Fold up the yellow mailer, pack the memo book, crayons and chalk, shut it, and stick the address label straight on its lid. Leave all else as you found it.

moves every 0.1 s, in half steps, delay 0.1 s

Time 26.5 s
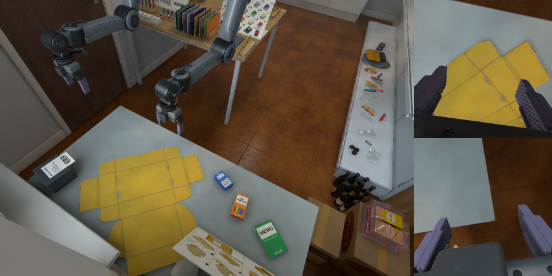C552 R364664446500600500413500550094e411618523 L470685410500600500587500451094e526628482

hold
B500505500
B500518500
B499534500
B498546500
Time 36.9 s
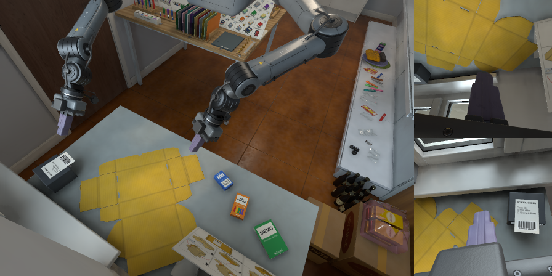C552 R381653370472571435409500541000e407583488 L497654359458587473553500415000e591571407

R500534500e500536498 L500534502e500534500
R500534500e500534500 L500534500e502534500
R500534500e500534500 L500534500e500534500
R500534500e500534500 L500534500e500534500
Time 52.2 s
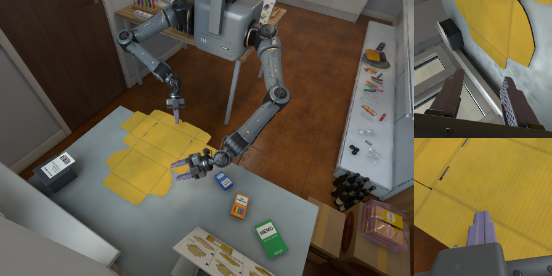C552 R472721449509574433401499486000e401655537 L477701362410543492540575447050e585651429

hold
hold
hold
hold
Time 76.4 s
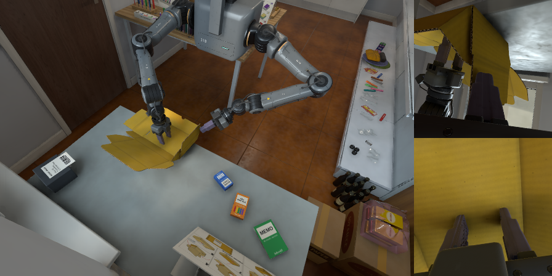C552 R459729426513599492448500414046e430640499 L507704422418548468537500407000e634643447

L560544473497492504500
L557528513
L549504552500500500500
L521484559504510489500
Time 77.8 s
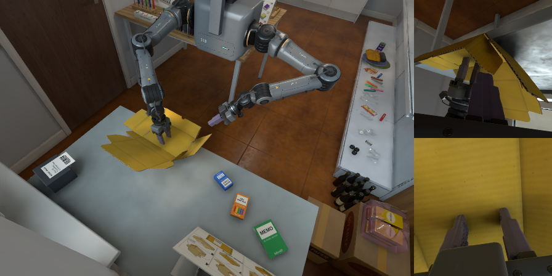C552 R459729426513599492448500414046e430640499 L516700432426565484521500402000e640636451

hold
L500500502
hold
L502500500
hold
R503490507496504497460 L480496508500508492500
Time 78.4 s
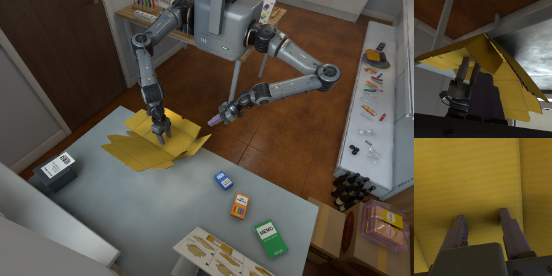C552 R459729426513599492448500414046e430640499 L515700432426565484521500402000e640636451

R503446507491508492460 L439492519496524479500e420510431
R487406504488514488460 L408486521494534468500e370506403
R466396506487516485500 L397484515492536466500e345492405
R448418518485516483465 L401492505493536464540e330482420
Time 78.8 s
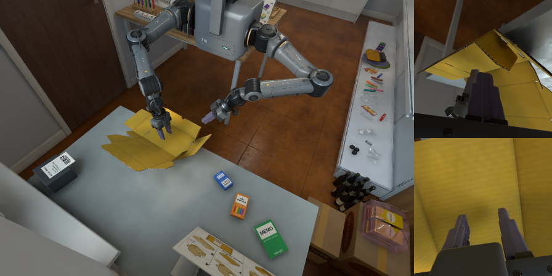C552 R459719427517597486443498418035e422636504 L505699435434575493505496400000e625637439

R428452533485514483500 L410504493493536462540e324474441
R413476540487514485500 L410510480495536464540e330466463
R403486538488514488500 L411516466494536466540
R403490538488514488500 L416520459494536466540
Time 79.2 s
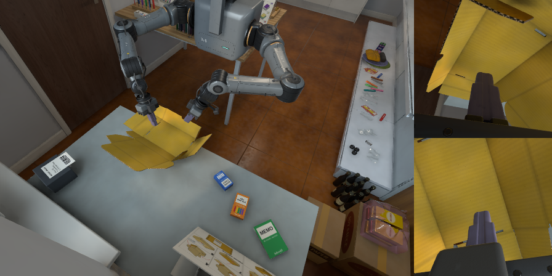C552 R444706433526593473434497425000e404635522 L483699434456590505476493403002e587632426

R403492540489512486500e454502591 L418524462495536464530e320442526
R403500536489512486500 L429542468494530470500e337444542
R401508528487514485500 L445562471494522480500e373484545
R409530509487516485500 L471588482496512489500e418528533
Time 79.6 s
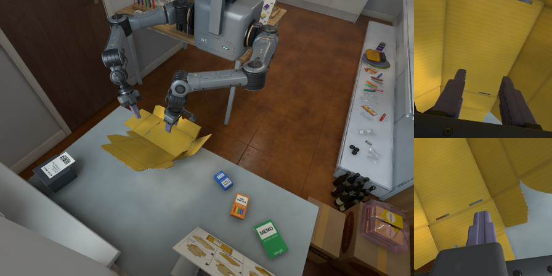C552 R422704441532587462427497432000e394636541 L466705426482598510450499413046e550621431

R422552483487516485500 L491602492e460554519
R434566463486514487500 L501592496e484562507
R442574450486514487500 L503568496
R457560459490512490500 L500542498
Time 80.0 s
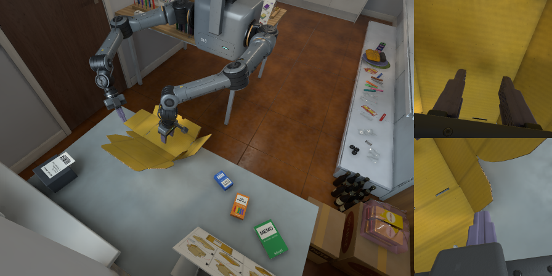C552 R403714439536579450419499441000e393643546 L462724423487599509445501416046e538631436

R480528480 L500526498
L500516500
hold
hold
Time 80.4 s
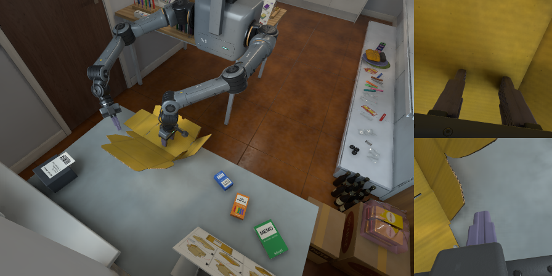C552 R398722434537574444416500445000e396648541 L462729423487599509446500416046e537634437

R511522484
R524538470
R535530468
R531508477
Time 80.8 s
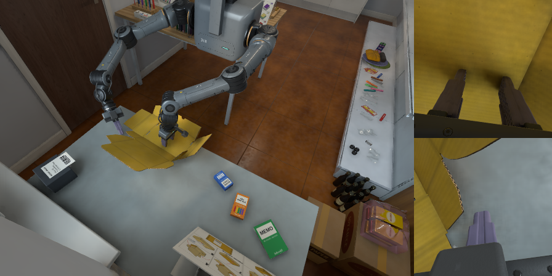C552 R401727430537574444416500445000e398650537 L462729423487599509446500416046e537634437

R526486501
R526472521
R533462531
R549458530500500500500
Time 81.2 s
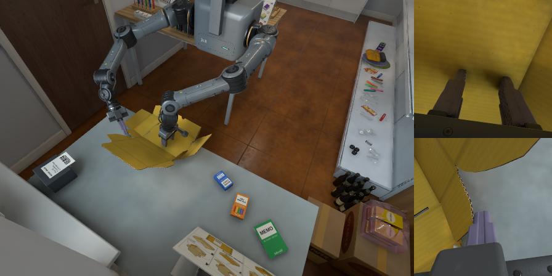C552 R407723431536575444416500446000e398650539 L462729423487599509446500416046e537634437

R563460520
R568466507e493490513
R568474487
R563484468
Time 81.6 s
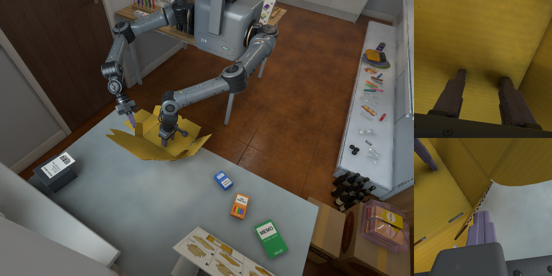C552 R420715434536575444416500446000e395649547 L462729423487599508446500416046e537634437

R559500457
R549512457
R530512473
R506504499
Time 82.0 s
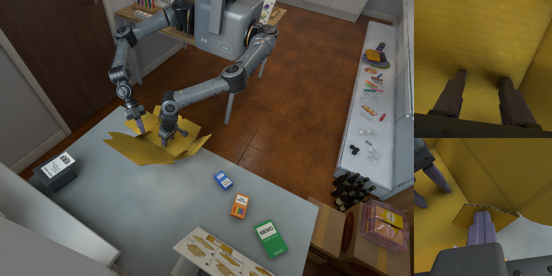C552 R432715425536574444416500446000e398650538 L462729423487599509446500416046e537634437

R480498539498506500500
R463498576498512500500
R455498595498512500500e464490603
R455496593498512498500e470482602
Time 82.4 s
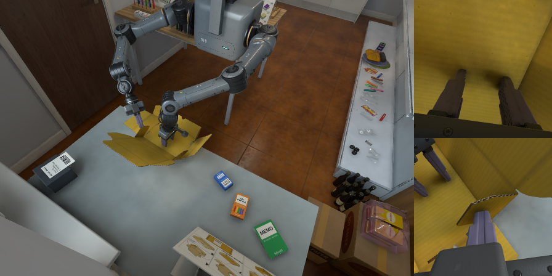C552 R427715436533574441413499451000e395651547 L462729423487599508446500416046e537634437

R463498595498512498500
R473500597498512500500 L502514502
R493504598498512500500
R512506596496512497500
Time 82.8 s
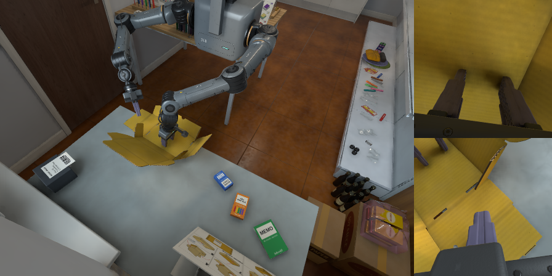C552 R420715457527573437409499459000e390647570 L462729423487599508446500416046e537634437

R524508596496512497500
R528510595498512498500
R533522590498510500500
R542536577498508500500
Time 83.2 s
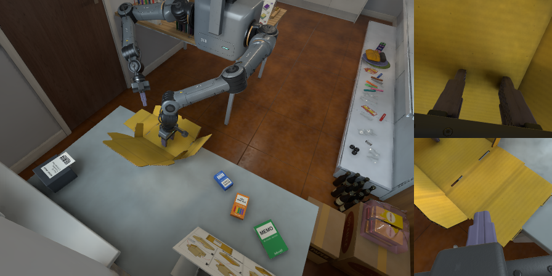C552 R426717477522571433405500468000e391642591 L462729423487599508446500416046e537634437

R557548554
R567550523
R567526480
R557494448e493538440
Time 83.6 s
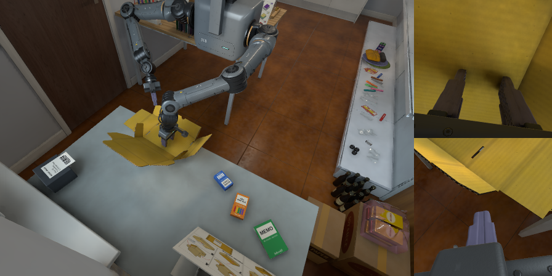C552 R439726486521571432404500471000e393644596 L462729423487599508446500416046e537634437

R520470441
R480460445
R474460446
R488462437500502500500
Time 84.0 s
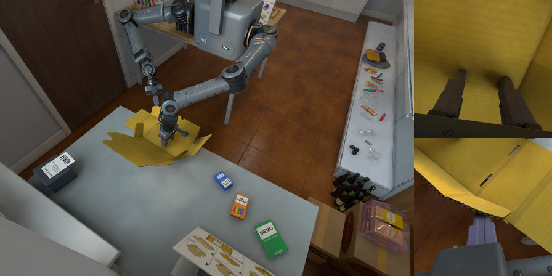C552 R441720474520571432404500471000e392648586 L462729423487599508446500416046e537634437

R516468438
R541476449
R561488461
R565502472
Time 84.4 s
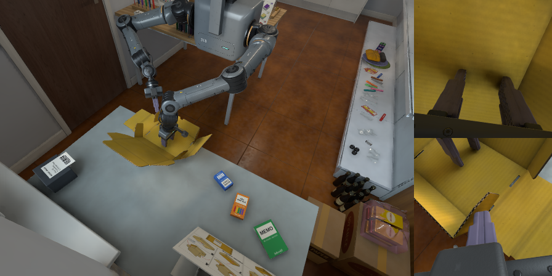C552 R446714461520571432404500471000e392651574 L462729423487599508446500416046e537634437

R543506486
hold
hold
hold
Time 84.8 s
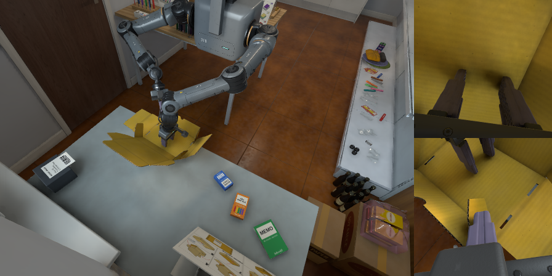C552 R453714458520571432404500471000e393656566 L462729423487599508446500416046e537634437

hold
hold
hold
hold
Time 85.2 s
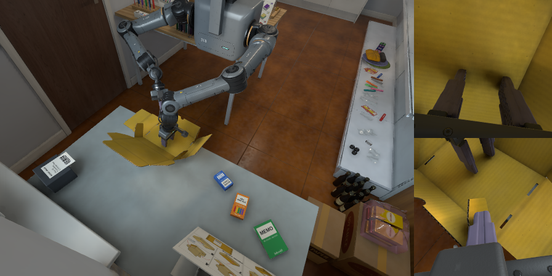C552 R453714458520571432404500471000e393656566 L462729423487599508446500416046e537634437

hold
R466506526490510498500e494486552
R434512548480520498500
R421512562478524498500
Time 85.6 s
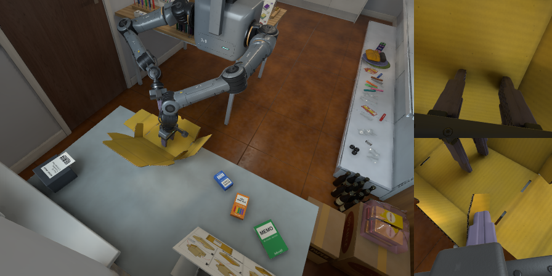C552 R451715460518568429403500474000e393655570 L462729423487599509446500416046e537634437

R425512561476524497500
R442518568474524497500
R460528580476524497500
R472532582476524497500
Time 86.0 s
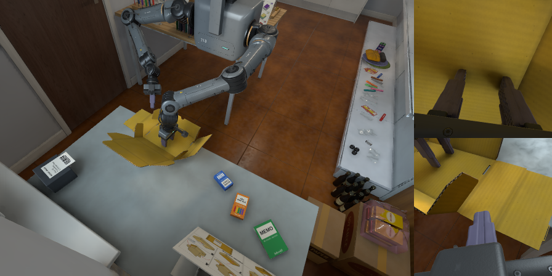C552 R434719476504553415400499494000e394650593 L462729423487599508446500416046e537634437

R476538573476524499500
R468552537484516501500
R461566492492508500500
R465562450
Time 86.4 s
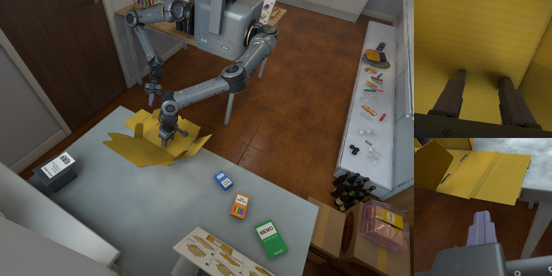C552 R427729487492541409400499508000e397654600 L462729423487599508446500416046e537634437

R480544435e504544450
R490484457502498498500
R496428487506494499500
R507406497506492501500
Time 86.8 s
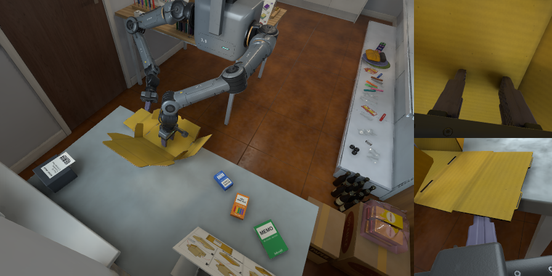C552 R423731476493541409400500508000e398660593 L462729423487599508446500416046e537634437

R521406488506490501500
R539414477506490499500
R551422469506490499500
R565436462504490499500
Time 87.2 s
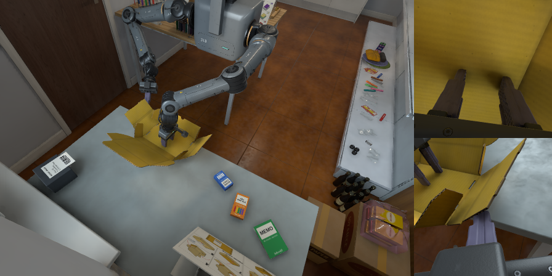C552 R428714473498545411400499502000e395649596 L461729423487599508446500416046e537634437

R572452455504490499500
R579470452506490499500e495528430
R581486451506490501500
R581508449508488502500
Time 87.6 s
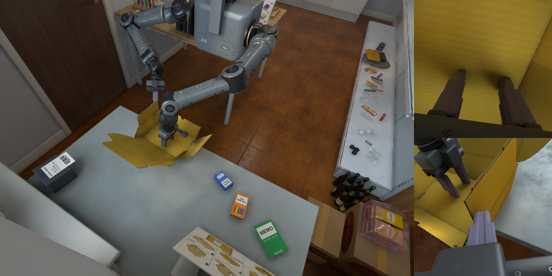C552 R445703462506549413400500493000e393652585 L461729423487599508446500416046e537634437

R576522454510486500500
R546516472506490499500
R511504494
R472490517496506499500
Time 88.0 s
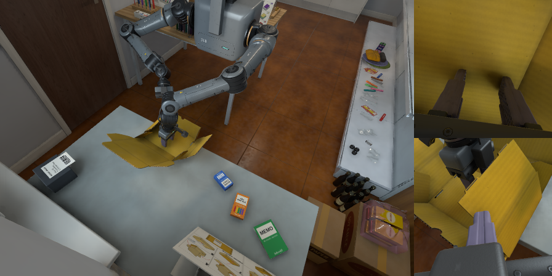C552 R458705454512554417401500486000e395660570 L462729423487599508446500416046e537634437

R444482536492512500500
R430488545492512500500
R430498547494510499500
R430512547494508499500e497458567
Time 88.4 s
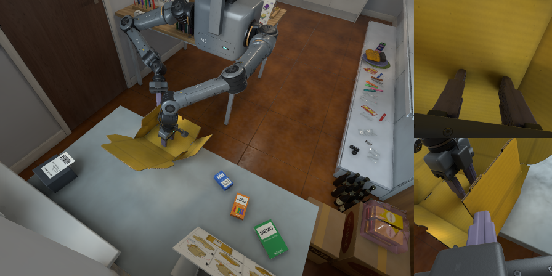C552 R446702462506550413400500493000e393656580 L462729423487599508446500416046e537634437

R432524546494508499500
R437536543494508501500
R449544543496508501500
R489528557
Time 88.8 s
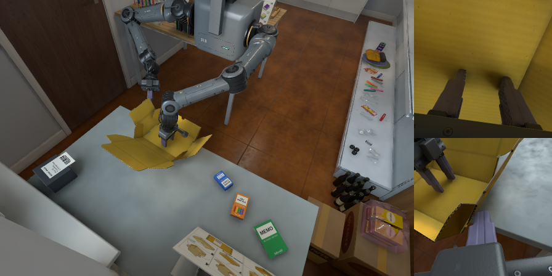C552 R433707470502546411400500498000e394648593 L462729423487599508446500416046e537634437

R526504566502500500500
R545482543512490500500
R547468509524480501500
R547458489530474504500
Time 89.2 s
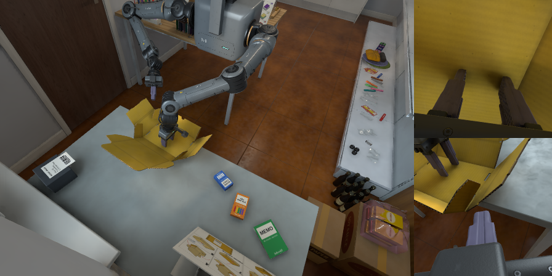C552 R437708481505551414400500494000e395644600 L462729423487599508446500416046e537634437

R541458488530474504500e483484454
R524472494520484502500e487490461
R504490499510494502500
hold
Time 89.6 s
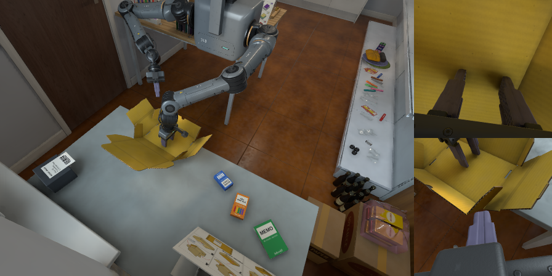C552 R444701479515565425402500480000e392640594 L462729423487599508446500416046e537634437

hold
hold
hold
R501490465511480504540
R499478433525462509540
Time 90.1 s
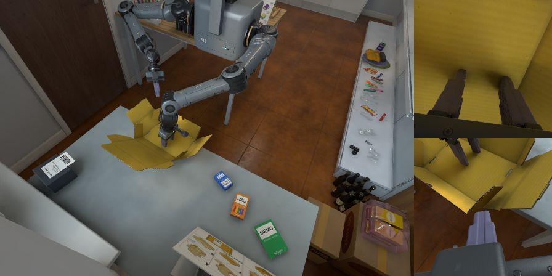C552 R444701479515566426402500479000e392640593 L462729423487599508446500416046e537634437

R492470417531456510540
R487476422535454511540
R473488428535454511540e511476347
R462500432533456510540e522458354
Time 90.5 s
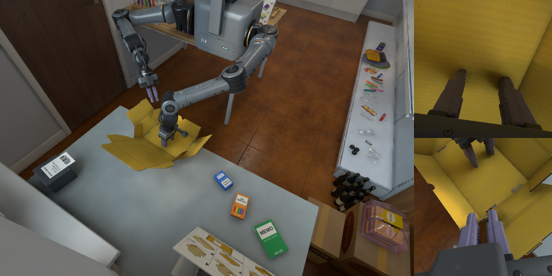C552 R443697464529578445411500454015e389641564 L462729423487599508446500416046e537634437

R457508437531456508540e535444362
R455510440529458508540e550428361
R455522446527464509527e568426369
R460534455523470509500e579442379
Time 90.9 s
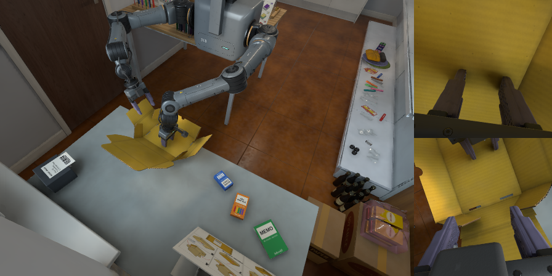C552 R434697448538591481435511425080e397629533 L462729423487599508446500416046e537634437

R473526472513480507500e562466420
R486510489
hold
hold
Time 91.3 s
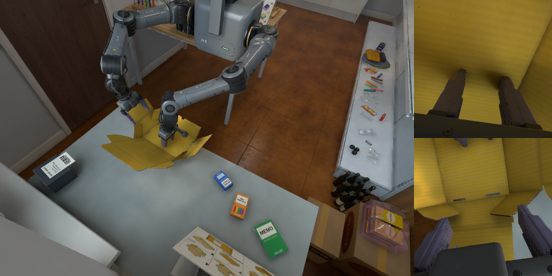C552 R428701441536593497447518417092e409621516 L462729423487599508446500416046e537634437

R501520504
R503534505502502502500e502504498
R503530505e498498498
R503518505e500504502
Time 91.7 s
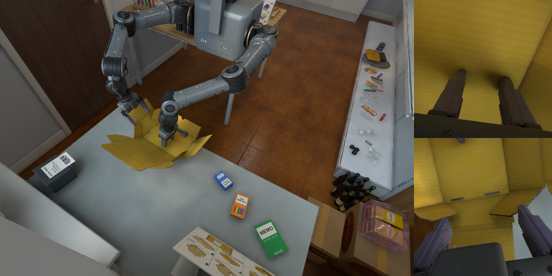C552 R428705441535594497446517417092e409622516 L462729423487599508446500416046e537634437

R511510516
R525508529
R534510537500500498500
R535514537
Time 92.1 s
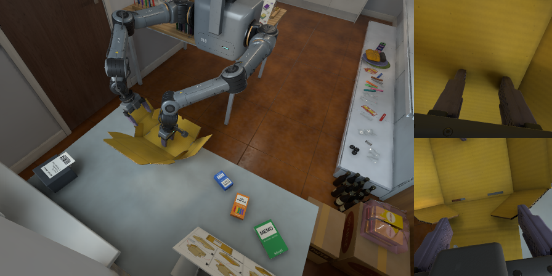C552 R430707444534594496446516418092e406622519 L462729423487599508446500416046e537634437

R534518535
R530520532
R520520522493498505500
R510518512486500509500
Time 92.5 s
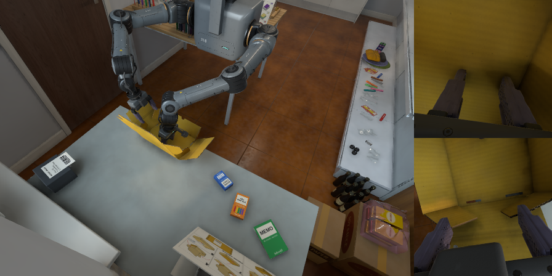C552 R436709450534594496446516418092e402625525 L462729423487599508446500416046e537634437

R508514502488500508500
R511514494493500505500 L501506504
R514514489493500505500 L503470505
R515516487491500506500 L503424505
